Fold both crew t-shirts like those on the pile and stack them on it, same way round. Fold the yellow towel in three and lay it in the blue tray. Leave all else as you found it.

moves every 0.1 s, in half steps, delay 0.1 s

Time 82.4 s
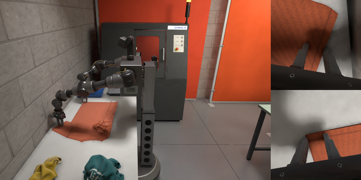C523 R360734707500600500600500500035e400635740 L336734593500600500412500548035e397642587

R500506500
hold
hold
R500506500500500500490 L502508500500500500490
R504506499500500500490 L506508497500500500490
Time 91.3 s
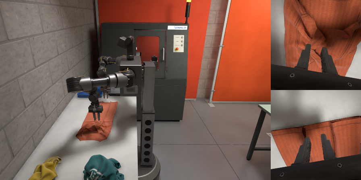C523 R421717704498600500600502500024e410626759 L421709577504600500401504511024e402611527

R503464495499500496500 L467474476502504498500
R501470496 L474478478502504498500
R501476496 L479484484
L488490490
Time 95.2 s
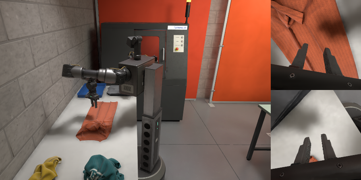C523 R478709731500600500590500456032e494616784 L407703625505600497423505564038e375603581

R477502484500462500500 L483504574502518502500
R474502482500458500500 L480504579502518502500
R474502480500458500500 L481506581500520502500
R474502480500458500500 L482506579502520502500
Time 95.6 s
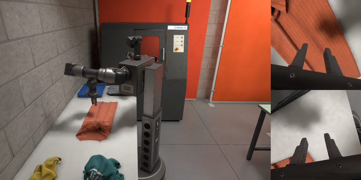C523 R473710728500600500598500480038e488616782 L403704639503600498431504572038e376604593

R474504480500458502500 L484506576502518502500e512500565
R474504480500456502500 L483506574503518504500
R476504480500456500500 L483508572503520504500
R476502480500456500500e470496483 L483508572502520502500
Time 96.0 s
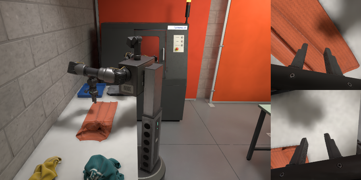C523 R468711724500600500600500508038e482617778 L400705653502600498440502580038e378604605

R476504480500458500500 L485510570502518502500
R476504480500458502500 L486508568502518502500
R478506480500458500500 L489510563503520504500
R478504482500456500500 L489508561503520504500
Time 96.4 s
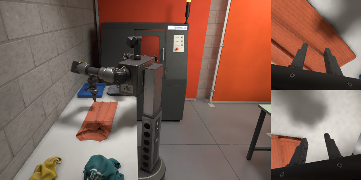C523 R464711720500600500593500536038e477617774 L397707667501600499451501587038e381606616

R478504480500456500500 L489510559500518502500
R478506480500456500500 L488510557500518500500
R480508479500458500500 L490512557500518500500
R480508479500458500500 L492514554502518502500
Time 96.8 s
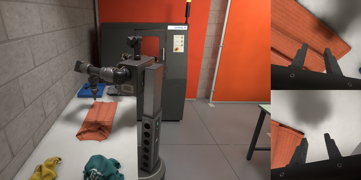C523 R459712717500600500579500561038e472619771 L396709678500600500463501593038e385608626

R480508479500458502500 L492516554500518502500
R480510479500456502500 L492516552500518500500
R482512479500456500500e478506478 L492516552500518500500
R482512479500456500500e478504478 L493516550502518500500
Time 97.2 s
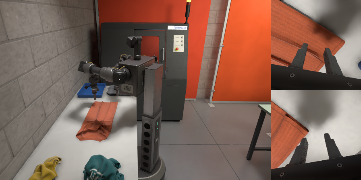C523 R455714713500600500559500581038e468621767 L394712688500600499474501596038e390610635

R482512479500458500500e479508477 L493518548502518502500
R482514479500458500500e482512481 L492518546500518502500
R481514477500456500500e479510477 L494520546500518502500
R484516479500458500500e479508477 L496520543500518500500
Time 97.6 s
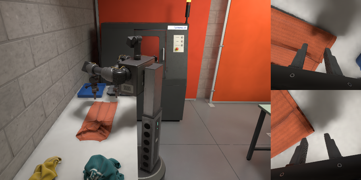C523 R452717709500600500533500594038e464622763 L393715698500600500486500599038e396614643

R484514479500460500500 L495520540500516500500e533536536
R484514481500462500500 L496518535500516500500e534534530
R487512484500468500500 L497516527500512502500e527534525
R492508487500478500500 L500512520502510502500
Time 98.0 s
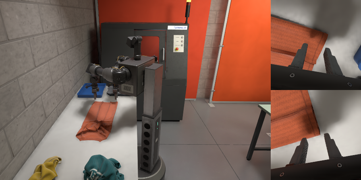C523 R449720705500600500507500600038e460624758 L392719705500600499497501600038e403620651

R497504493498488502500
L501502504500502500500
hold
R500500500500500500500
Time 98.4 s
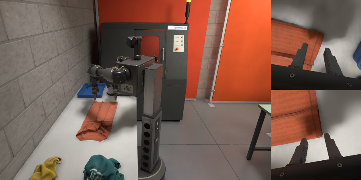C523 R448721704499600500500500600038e459625757 L392720707500600500500500600038e405622653

hold
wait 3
R502500500 L502500500
hold
hold
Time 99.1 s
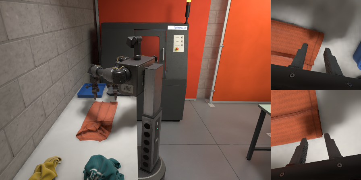C523 R448721704500600500500500600038e459625757 L392721707500600500500500600038e406623653

hold
R493512493 L503516493
R486528488 L506530489
R486538488502500498500 L506542489
R491542494 L505542493e505542493
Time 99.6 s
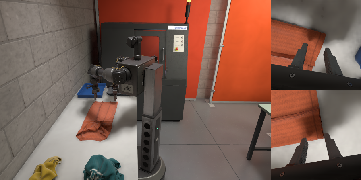C523 R447723703500600500500500600038e458626756 L393723706500600500500500600038e405624652

R495542497 L502542498
R500542500 L504542499
R500526500 L502528502
R500512500
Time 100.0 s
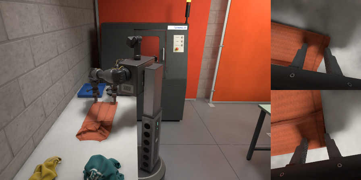C523 R446732702501600500500500600038e458634753 L393732705500600500500500600038e408633653

hold
hold
hold
hold
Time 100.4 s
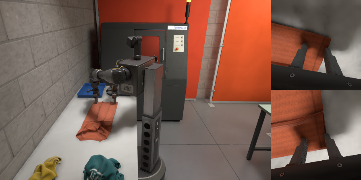C523 R446732702501600501500499600038e458634753 L393733705500600500500500600038e408633653

R500502500 L500504500
R500504500 L500506498
L500508498
L500508498
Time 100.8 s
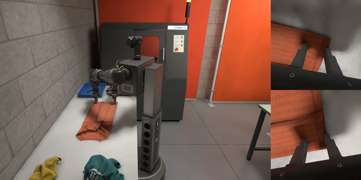C523 R446733702500600501500499600038e458634753 L393733705500600500500500600038e408633653

R500504500
hold
R500504500
L500508500
hold
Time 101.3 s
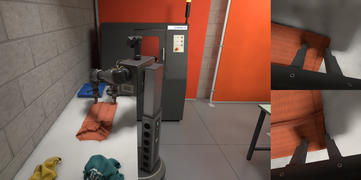C523 R446733702500600501500499600038e458634753 L393733705500600500500500600038e408634653

hold
R500504500498500500490 L500508498500500500490
R500504500498500500490 L500508498500500500490
R500504500500500500490 L500508498500500500490
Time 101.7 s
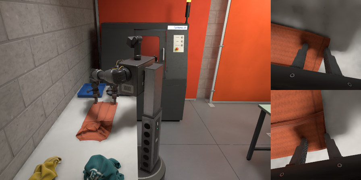C523 R446733702500600500500500600033e458635753 L393733705500600501500499600030e408634653

R500504500500500500490 L500508500500500498490
R500504500500500500490 L500508500500500498490
R500504500500500498490 L500508498498500500490
R500506500500500498490 L500508498498500500490
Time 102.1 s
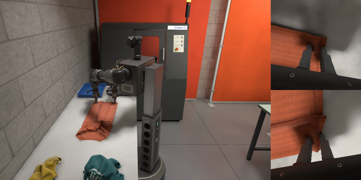C523 R446733702500600501500499600019e458635754 L393733705500600501499499600019e408634653

R500504500500500500490 L500508498500500500491
R500504500500500500493 L500508500500500500495
R498506502500500500495 L500508500500500500495
R498506502500500498495 L500508500500500498495
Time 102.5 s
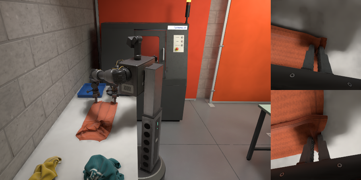C523 R446733702500600501500499600010e458635753 L393733705500600500499500600007e407634653

L500508502500500498500
R500506502 L500510502
hold
L500508500500500500490
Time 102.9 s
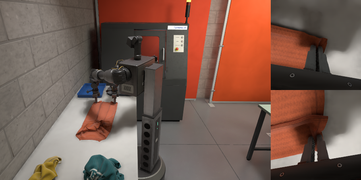C523 R446733702500600501500499600007e458634753 L393733705500600500499500600004e408634653

hold
R500504502
hold
R500506502
hold
L500510502
hold
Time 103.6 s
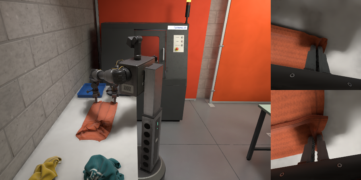C523 R446733702500600501500499600007e458634753 L393733705500600500499500600003e408634653

L500508502
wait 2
R500504502 L498502502
Le503520495
Le505532493
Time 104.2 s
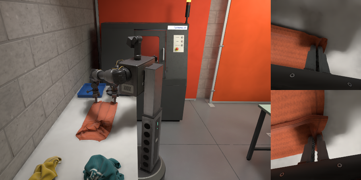C523 R446733702500600501500499600007e458634753 L393733705500600500499500600003e408634653

Le507536495
Le509532496
Le512530498
Le510528498
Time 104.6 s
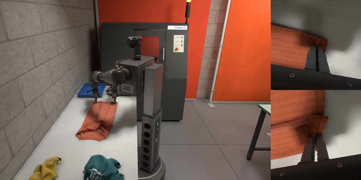C523 R446733702501600501500499600007e458634753 L393733705500600501499499600003e409639652

Le510524498
Le507524497
hold
Le507524495
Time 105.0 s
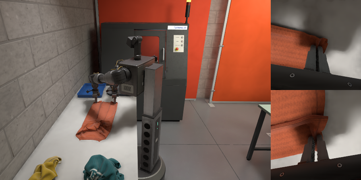C523 R446733702501600500500500600007e458634753 L393733705500600500499500600003e410644651

hold
Le504526489
Le502526487
Le501530486
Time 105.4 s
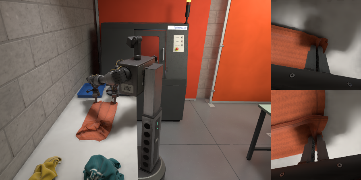C523 R446733702501600500500500600007e458634753 L393733705500600501500499600003e411647650

Le501530486
Le503532485
Le507534484
Le509536484
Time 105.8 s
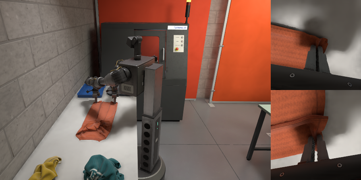C523 R446733702501600500500500600007e458634753 L393733705500600501500499600003e411653648

Le514540485
Le518544486
Le522544488
L502502500498500500540e526544489
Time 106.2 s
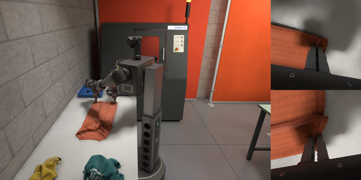C523 R446733702501600501500499600007e458634753 L393733705500600501500499600003e413659645

L502500500498500500540e521530494
L502498500496500501540e513510502
L500494502494500501527e504492509
L499492504494500501500
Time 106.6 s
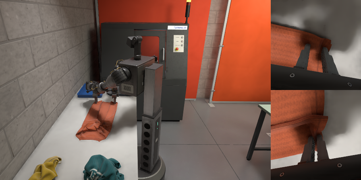C523 R446733702501600500500500600007e458634753 L393733705500600499500501600034e417665644

L500492508494502499500
L498494509494500499500
L498496513492500500500
L496496513492500501500
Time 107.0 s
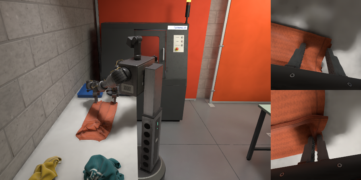C523 R446733702501600500500500600007e458634753 L393731706501600495500505600046e417661647

L498498511494500501500
hold
hold
hold
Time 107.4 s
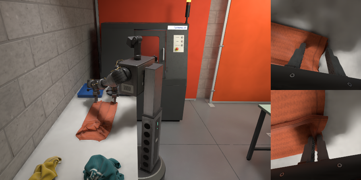C523 R446733702501600500500500600007e458634753 L393731708500600491500509600046e417657650

L498504500
L498510500
L500512498
L500512498
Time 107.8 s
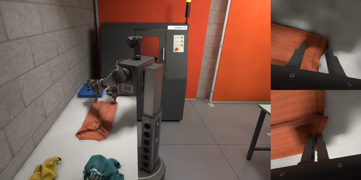C523 R446733702501600500500500600007e458634753 L392732708500600491500509600046e417657650

L500508498
hold
L500502500
hold
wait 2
